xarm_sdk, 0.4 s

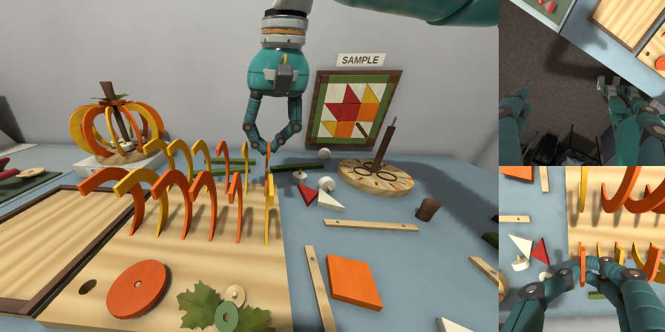R 437 -196 122, 10 0 -99, 44 90 5, 0, tips 0 -8 145, 12 10 145, -12 8 146. L 299 371 316, 0 0 -100, 0 -100 0, 126, tips 0 75 145, 12 -74 147, -12 -74 147. Base. Head -25 29. Camera 190 -39 235, 79 -37 -48, -43 -90 0
right.set_servo_cartesian([436.5, -196.0, 121.8, 177.3, 5.2, 153.7])
right.set_gripper_position(0)
right.move_thumb(0.0, -7.5, 144.7)
right.move_index(11.5, 9.8, 145.3)
right.move_middle(-11.5, 8.3, 146.5)
left.set_servo_cartesian([299.0, 370.7, 316.4, 179.9, -0.3, 0.1])
left.set_gripper_position(850)
left.move_thumb(0.0, 75.1, 145.4)
left.move_index(11.5, -74.0, 146.6)
left.move_middle(-11.5, -74.0, 146.6)
base.move(0.0, 0.0, 0.0)
head.move(-25.3, 28.6)

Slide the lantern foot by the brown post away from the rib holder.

right.set_servo_cartesian([436.5, -196.1, 120.4, 177.3, 5.2, 153.7])
right.set_gripper_position(30)
right.move_thumb(0.0, -9.7, 144.8)
right.move_index(11.5, 13.2, 145.6)
right.move_middle(-11.5, 11.7, 146.6)
left.set_servo_cartesian([299.4, 370.8, 316.3, 179.9, -0.3, 0.1])
base.move(0.1, 0.2, 0.0)
